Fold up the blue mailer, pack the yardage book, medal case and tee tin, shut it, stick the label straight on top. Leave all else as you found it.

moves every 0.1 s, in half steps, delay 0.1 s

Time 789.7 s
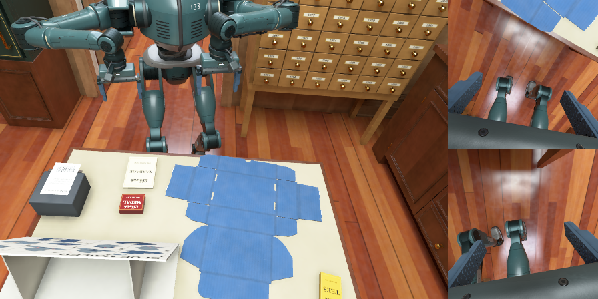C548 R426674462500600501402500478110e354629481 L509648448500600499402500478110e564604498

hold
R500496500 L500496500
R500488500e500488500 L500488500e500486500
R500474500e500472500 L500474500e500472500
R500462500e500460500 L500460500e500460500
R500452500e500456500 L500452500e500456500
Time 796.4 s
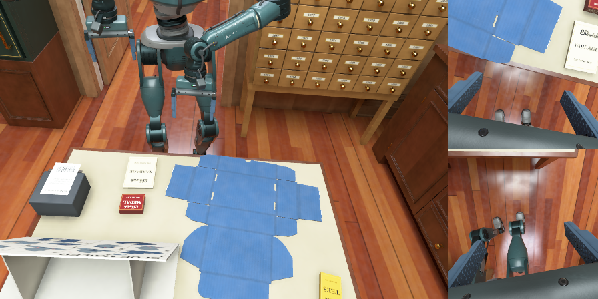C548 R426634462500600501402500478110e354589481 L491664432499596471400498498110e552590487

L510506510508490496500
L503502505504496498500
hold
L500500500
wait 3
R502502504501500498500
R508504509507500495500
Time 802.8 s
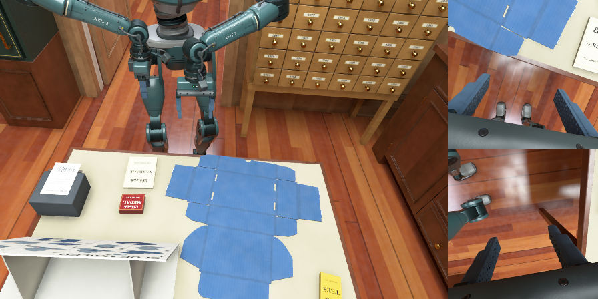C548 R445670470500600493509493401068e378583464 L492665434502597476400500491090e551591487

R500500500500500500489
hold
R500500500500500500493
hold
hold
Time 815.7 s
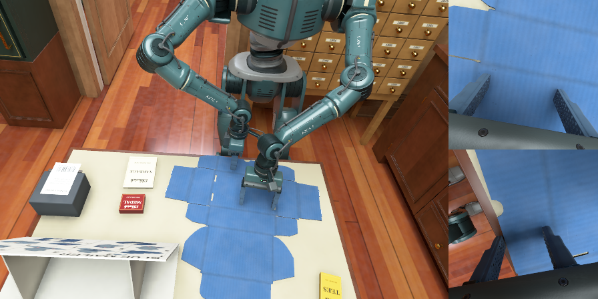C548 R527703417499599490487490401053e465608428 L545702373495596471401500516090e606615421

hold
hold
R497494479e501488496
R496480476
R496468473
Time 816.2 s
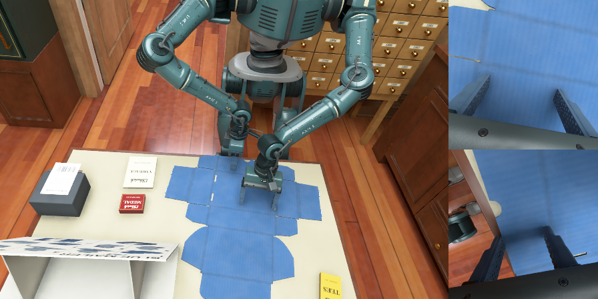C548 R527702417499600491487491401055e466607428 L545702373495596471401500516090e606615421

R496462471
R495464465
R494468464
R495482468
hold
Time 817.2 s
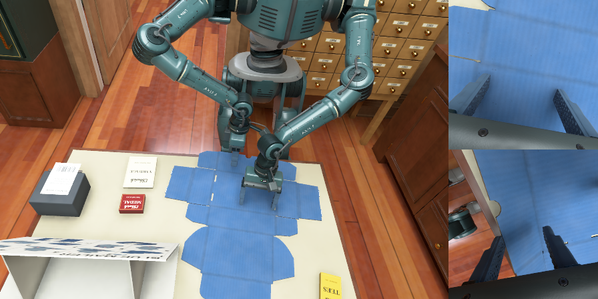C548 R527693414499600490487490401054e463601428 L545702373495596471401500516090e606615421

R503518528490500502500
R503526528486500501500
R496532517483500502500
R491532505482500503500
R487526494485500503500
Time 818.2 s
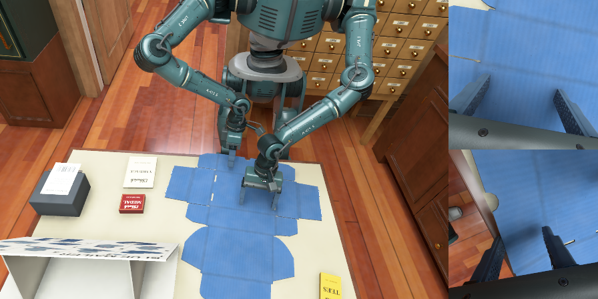C548 R525701417496596471488470405053e464608430 L545702373495596472401500516090e606615421

R497476482471502504500
R495476478466502503500
R496476471468500505500
R493474461473500504495
R494472451e499480494
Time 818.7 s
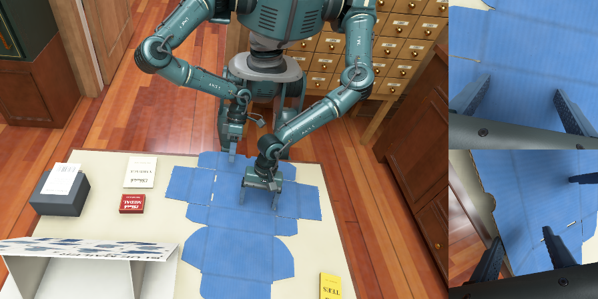C548 R524694414493585448490448415053e464610430 L545702373495596471401500516090e606615421

R493468442494502501488e492466494
R493476445500500500500e491466495
R494486451501500498489
R494494454
R493502452500500500486
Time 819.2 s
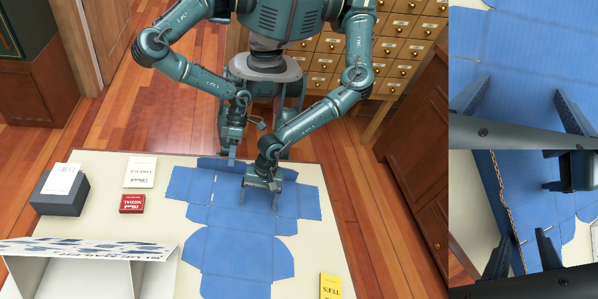C548 R523689403494584446489446417032e462604429 L545702373495596472401500516090e606615421

R493516452
R493532452499500502489
R494542457
R495544462
R494546469
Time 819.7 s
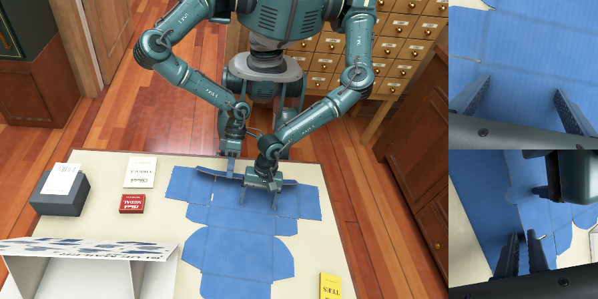C548 R522694394493584446490446417013e464605429 L545702373495596471401500516090e606615421

R489552470500502500500e515522497
R488546474
hold
hold
hold
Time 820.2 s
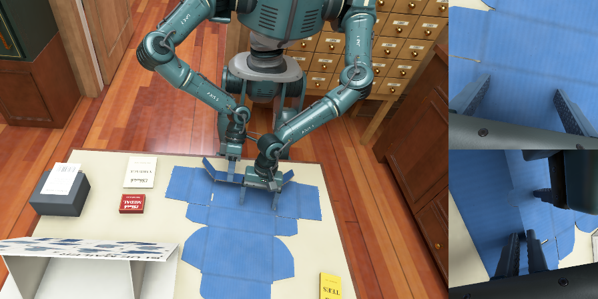C548 R523697392494584446490446417012e466607428 L545702373495595471401500516090e605616422

L506542515508504494500
hold
hold
R491508492
R492494504
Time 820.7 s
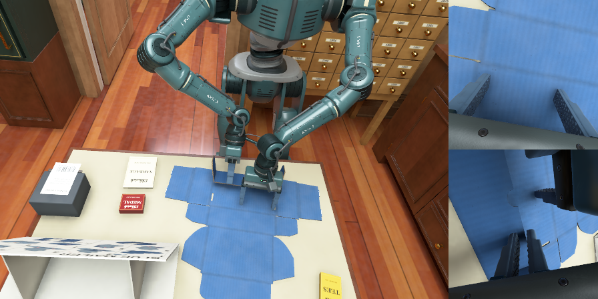C548 R523698392494584446489446417012e466607428 L545702373495596471401500516090e605616421

R493478515
R496462527
R499450533504500501500
R503442531507500501503e484458500
R503446521511500499500
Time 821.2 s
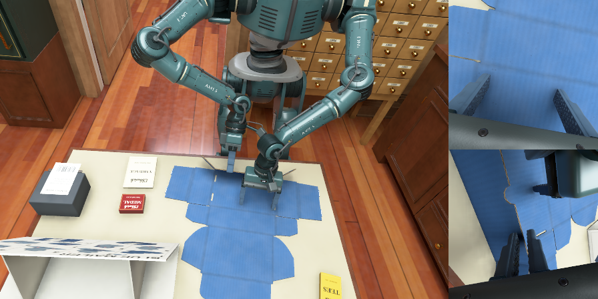C548 R522688398493585447489447416013e462604429 L545702373496596472401500516090e606615421

R498458512515502494506
R484472497511512486500
R469484485504526480510 L504540514
R456492474500540474500 L504524514
R447494467499548470512 L504508511
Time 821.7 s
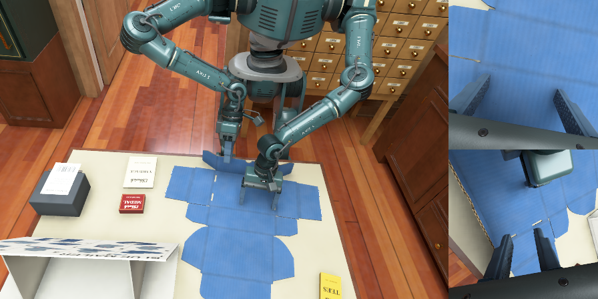C548 R519679399497589454473455415032e455596433 L545702373496596472401500516090e606615421

R444494461497554469500 L501494514
R446496461497556469512e464502538 L497486516503500497500
R456502456500556469500e481506523 L492484516502496501500
R463512451501556470511e490508512 L488494518502492501500
R469522449504556470500 L491508514
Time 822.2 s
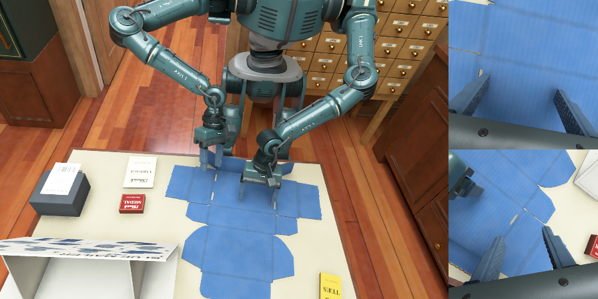C548 R506678389499589454426468441056e445597443 L544699377496597474401500515090e607614420

R473530444503556468509 L495516506
R476540441503556468500 L502522501
R479546441501554470507 L500522500
R481550441503552471500 L500522500
R485552443504550473503 L500528500e489510507
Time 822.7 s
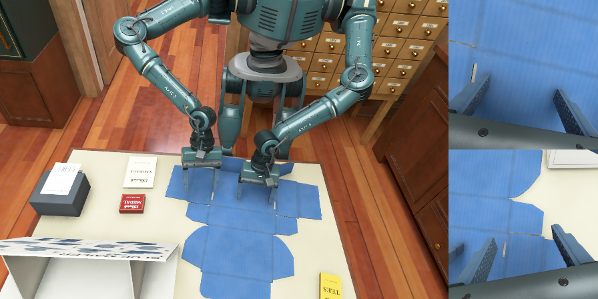C548 R499687374500590456401494486077e447604442 L543702378497597474401500513090e606615421

R490544453502540478500 L500530500
R494532466501528486500
R495518481501514493500
R498508490
hold
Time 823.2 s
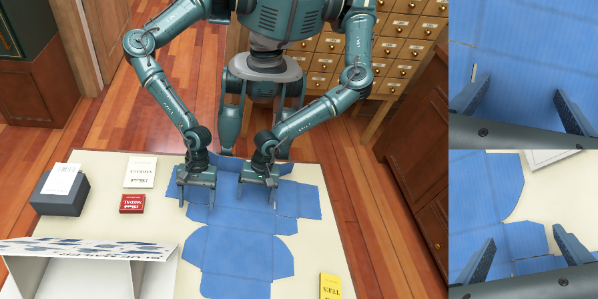C548 R497695365501590457401508513080e453611439 L543702378497597474401500513090e605615421

hold
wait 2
R498508496
R497508495
hold
hold
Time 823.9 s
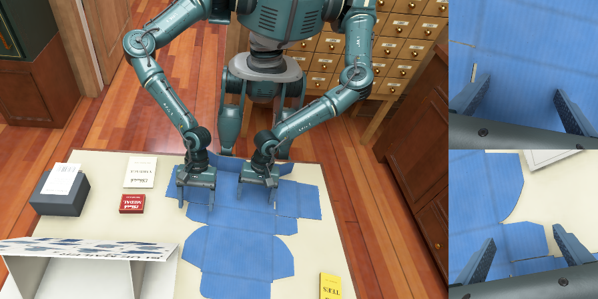C548 R497695365501590457401508513080e453611439 L543702378497597474401500513090e605615421

R503518500e505500497 L502530501
R506530499 L502532504
R506534499
R503530500
R501524498
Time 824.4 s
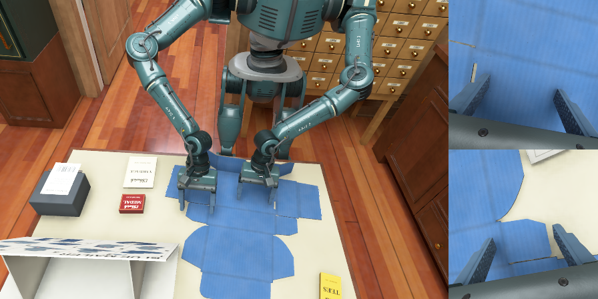C548 R498700366501590457401508513080e455612438 L543702378496596474401500513090e605615421

R503520497
R514514496
R525508495
R528496494
R518484494
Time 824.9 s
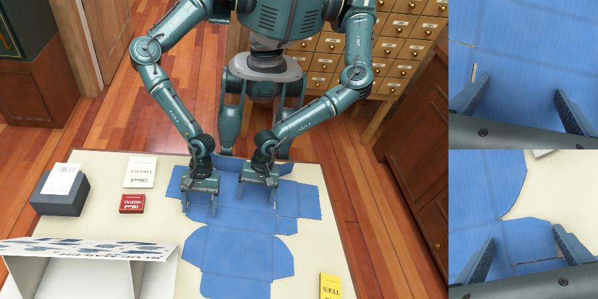C548 R500702365500590457401506513082e457615437 L543702378496596474401500513090e605615421

R519472495
R522470495
R522476495499498494500
R522480495
R511492496
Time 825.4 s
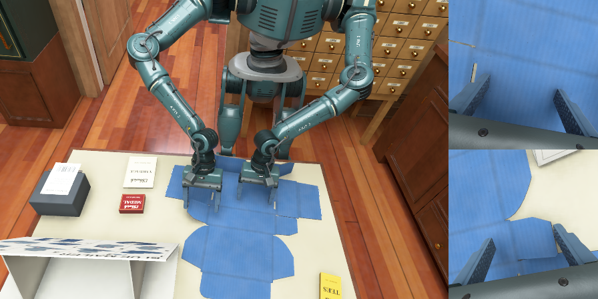C548 R501696365499590457401506514082e456612437 L543702378496596474401500513090e605615421

R496502499e492492504
R484508500
R479510501
R483516499
R490522497
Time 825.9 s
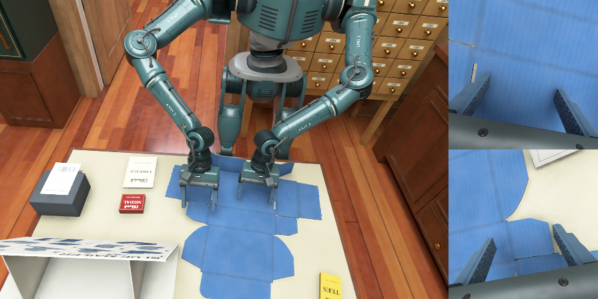C548 R499696366502590457401508513080e454611438 L543702378496596474401500513090e605615421

R494524498
R494526498
R500528497
R505528497
R515520497
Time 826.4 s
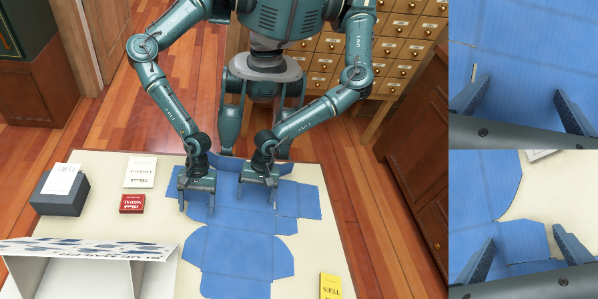C548 R498702366502590457401508513080e455613438 L543702378496596474401500513090e605615421

R521508494
R522508495
hold
hold
R508498496499500489500
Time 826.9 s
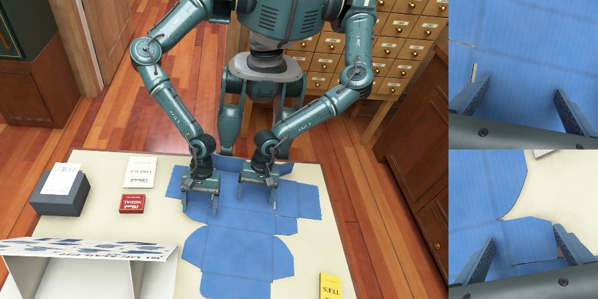C548 R500702365500590457401506513081e457615437 L543702378496596473401500513090e605615421

R511486496498500480500
R511476496497498472500
R514470496495498465500
R517466496495498462500
R518466494495498465497e475484518
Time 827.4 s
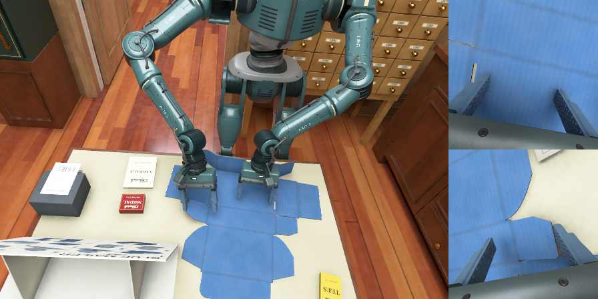C548 R501697365517588455404525513081e452613441 L543702378496596474401500513090e605615421

R521472494498498475500
R519482492499500486492
R518492491
R518500491500500500489
R513504490502500507500
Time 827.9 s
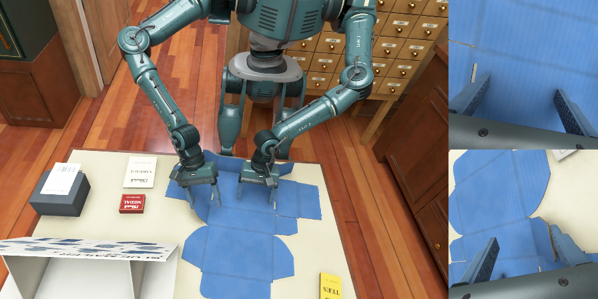C548 R505691364530583453409540512067e449611443 L543702378496596474401500513090e605615421

R508506491503500515483
R505510488503500521500
R502510488504500524481
R498510490504500524500
R495508493504500524481
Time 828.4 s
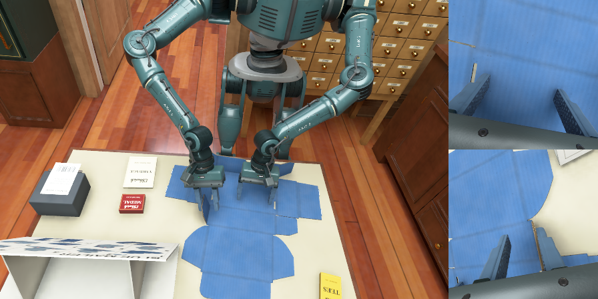C548 R507692362516588455404524513033e454611438 L543702378496596474401500513090e605615421

R494508495504500524500
R492506494503500521484
R494506495503500515500
R495506496501500511491
R498506499502500507500
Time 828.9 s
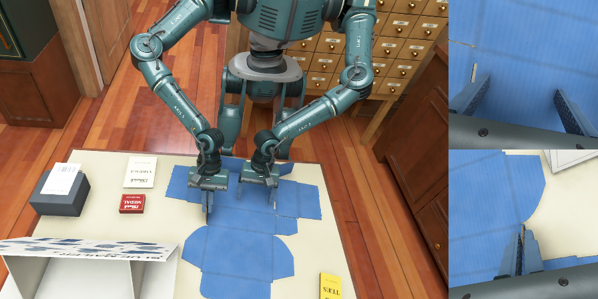C548 R506693362500590457401506513003e458611434 L543702378496596474401500513090e605615421

R498506499502500504500
hold
hold
hold
R500496513502500501504e493492502 L505530504503498500500
R503488528e485486506 L507530504503494500500
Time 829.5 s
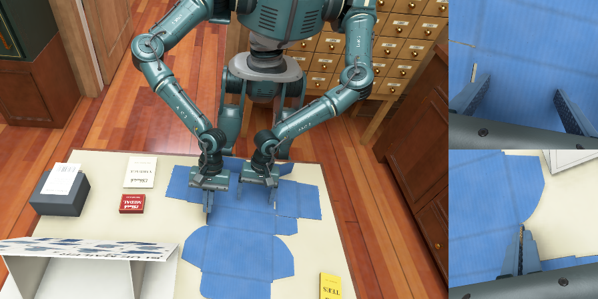C548 R506693362498590457401504513002e459611433 L543702378496596474401500513090e605615421

R506484543503500500500e476484514 L509528502
R505488553e476492517
R509494559e473492520
R510504560
R510516560
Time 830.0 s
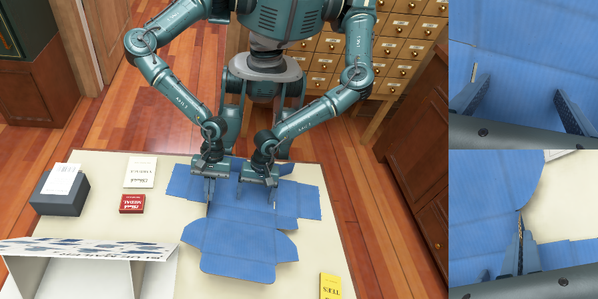C548 R506690371497589455401504513003e454608437 L543702378496597474401500513090e605615421

R511528559
R510540554
R508554553
R507558542508500499500
R505558532509500502504
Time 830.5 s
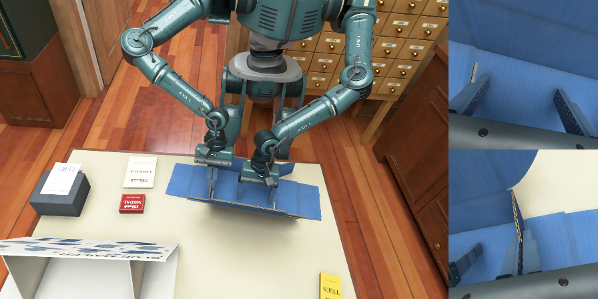C548 R508693384497589455401503513003e451611441 L543702378496596474401500513090e605615421

R503548521506502502500
R501538508
R498528499
R497522487504500498500e509500492
R497518479
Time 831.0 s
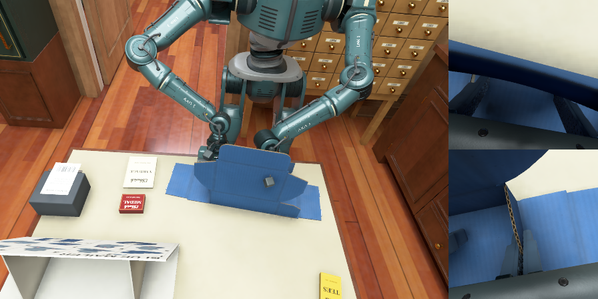C548 R509701389494590457401500513003e453616441 L543702378496596474401500513090e605615421

R495520475
R495522481
R496526489
R496528492
hold
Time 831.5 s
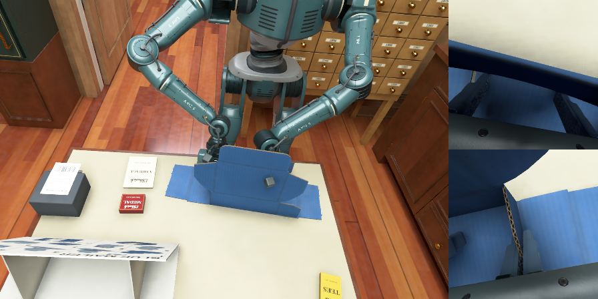C548 R509702387494591458401500513003e454615440 L543702378497596473401500511090e605615421

hold
R495528496501500498490 L513510506503500500500
R493528502 L519490508503502500497
L532458505500504500500
R495528503 L541430500496504502494
R495528503502502501500 L562430494493502505500e589440483
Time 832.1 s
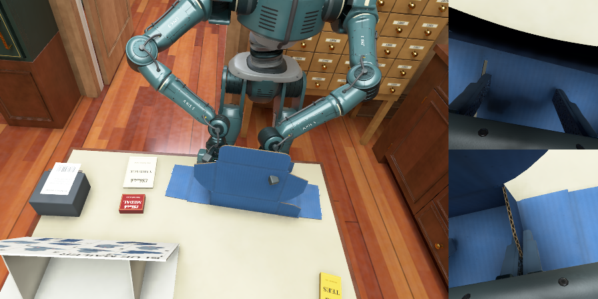C548 R509702387495590458401501512003e454616440 L547698380497596473401500513087e611612419

L580442488490500510496
L592458485486500514500
L598472485486500517500
L602490480488498518500e612488530
L601504472489498517500e602494537
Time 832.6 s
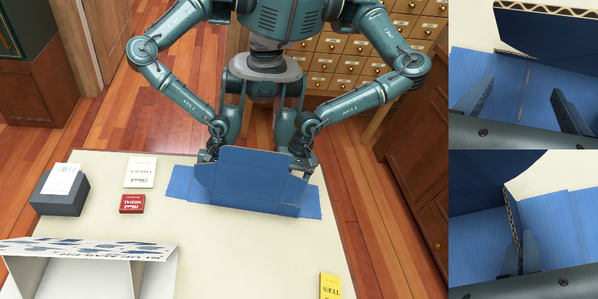C548 R509702387495590458401500513002e454616440 L568684377487592463401492514080e639601419

L596516465492498516500e586502540
L587522457493498515500e564508535
L562524453494498511500
L532528454495498509500
L508532447495498506500
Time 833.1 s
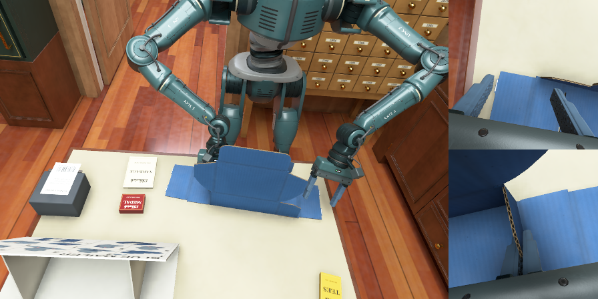C548 R509702387495590458401500513002e454616440 L591687368475586455403479513080e658601428

L496534439495498503500
L487530450496500502500
L481526469
L473522486
L466516498
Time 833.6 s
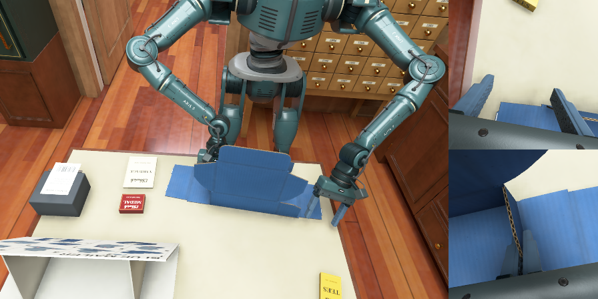C548 R509702387495590457401500513002e454616440 L590694357472583452404476514080e651607425

L475510521
L489504545e520504511
L493498565504500495500e527496512
L485498575506502489500e516494506
L464496572507502485500
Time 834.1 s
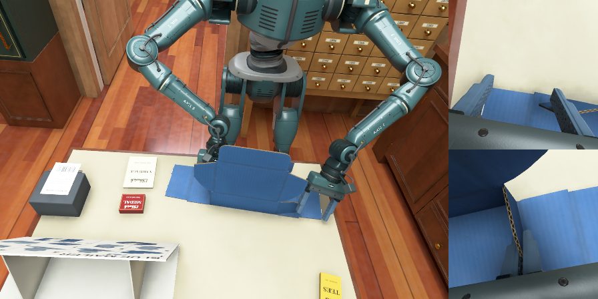C548 R509702387495590457401500513002e454616440 L585696364473584453404477513080e652609426

L449496559507502482500
L434496536510502482500
L429498517513502485500
L430498497515502489500
L425500487516504493500e420494478
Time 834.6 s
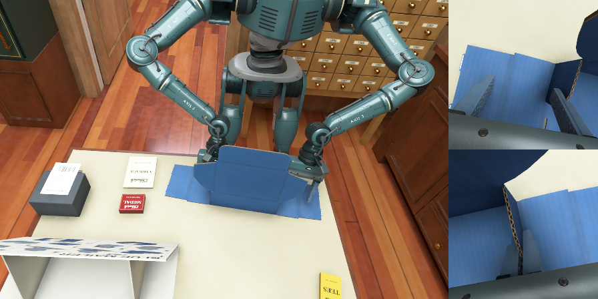C548 R509702387494590457401500513002e454616440 L573694377486590459401491513079e643609422

L446500474514502493500e430494484
L460500467511502496500e445498491
L472500464507500498500
L480500471504500498500
L498500496504500498500
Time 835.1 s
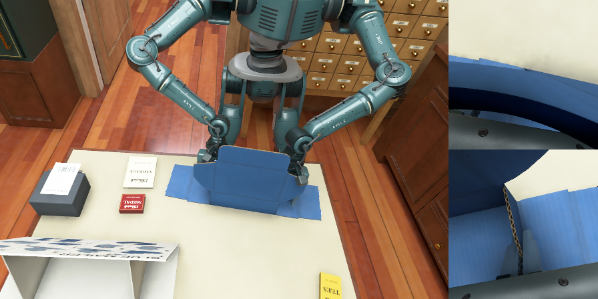C548 R509702387495590457401500513002e454616440 L560694372490595469401494514080e625609418

L516498521503500500492
L528494544506500499500
L531486557506500499482
L526472547504500498500e541470500
L518462535505500497487
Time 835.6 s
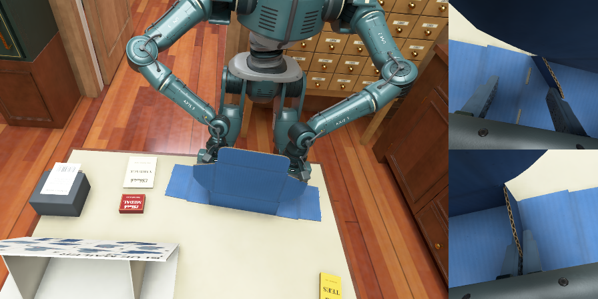C548 R509702387494590457401500513002e454616440 L563692379491596473401495514063e631607419

L511456522
L508460519505500497488
L504474517505500497500
L502488517505500497486
L498498519507500498500
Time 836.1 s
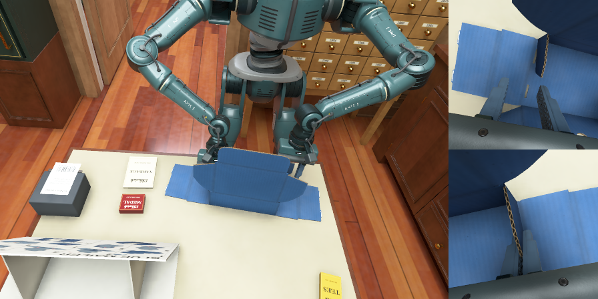C548 R509702387494590457401500513002e454616440 L567682386493597476401496514041e637600419

L493500521510500498482
L489500522511500496500
L489500522511500496500
L494500513508500496500
L497502503
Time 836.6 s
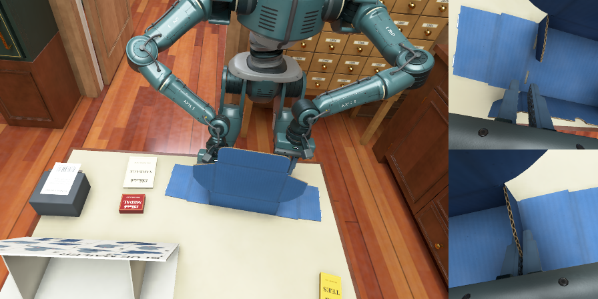C548 R509702387494590457401500513002e454616440 L565681392496598483401498514014e636599418

hold
hold
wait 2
L498504496
L497506495
hold
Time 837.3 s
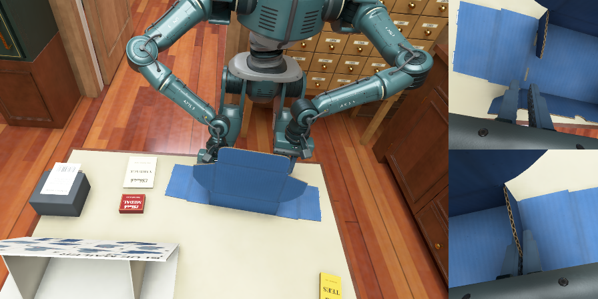C548 R509702387494590457401500513002e454616440 L565681393496599485401499514014e635599418

hold
hold
L497500516507500498486
L496500536514500496500e494494498
L503502559518500494500e498494499
L516502572518500491500
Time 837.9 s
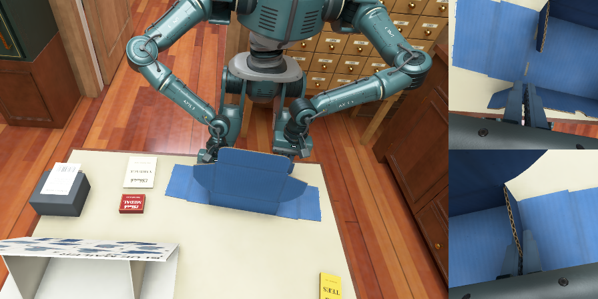C548 R509702387494590457401500513002e454616440 L565681396498599489401499514001e634599418

L526504578515500491500
L531508572512500492500
L528514551512500492500
L521522525511498493500
L513540506509498495500
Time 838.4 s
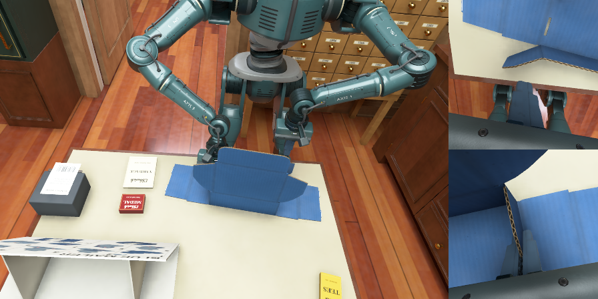C548 R509702387494590457401500513002e454616440 L571682414505600501401504514000e638600419

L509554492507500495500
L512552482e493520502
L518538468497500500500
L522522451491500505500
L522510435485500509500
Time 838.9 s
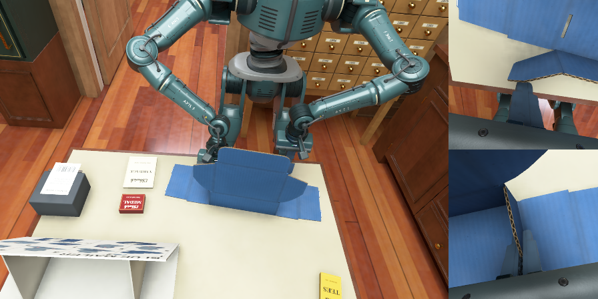C548 R509702387494590457401500513002e454616440 L575693412508600505401507514000e637605420

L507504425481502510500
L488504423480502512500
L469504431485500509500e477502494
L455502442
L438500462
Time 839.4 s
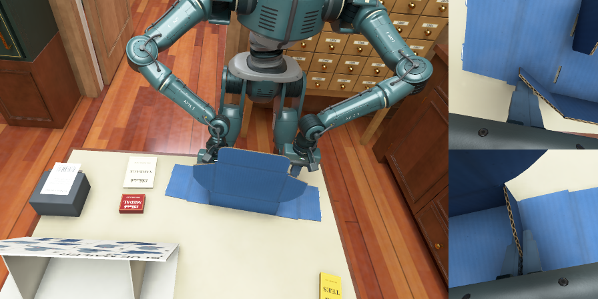C548 R509702387494590457401500513002e454616440 L575695395499600491401500514000e639606420

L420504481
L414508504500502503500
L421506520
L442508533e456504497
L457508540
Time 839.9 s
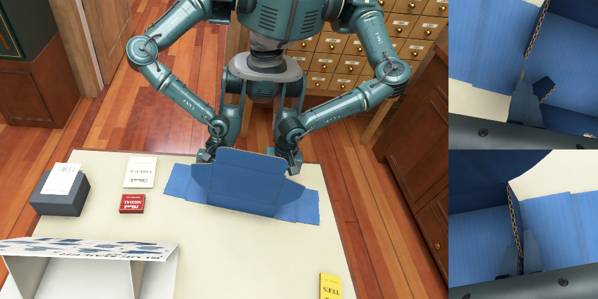C548 R508702387493590456401499514004e454616440 L559694391499599489401500514000e624608418

L474506541
L482506534
L495504503
L502500476
L512490451
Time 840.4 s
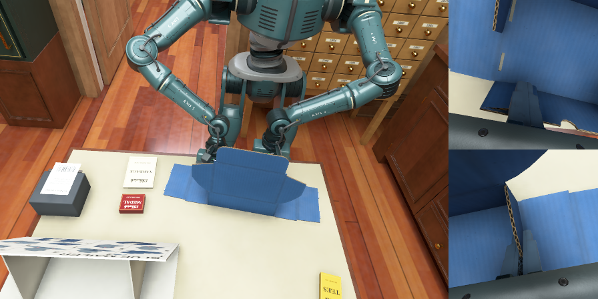C548 R508702387493590456401499514003e454616440 L552694399499599489401500514000e620608418

L518478440
L520460444
L521446455e521464494
L524450471e525464495
L529464480500500500511e528472497
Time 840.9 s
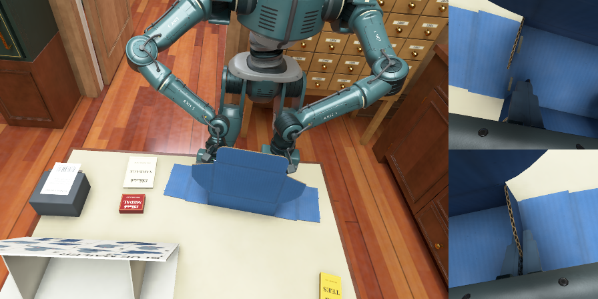C548 R508702387493590456401499514002e454616440 L557686386499599489401500514000e623604417

L540480486
L550490489500500500523
L554496490
L552498491503500500518
L549500491
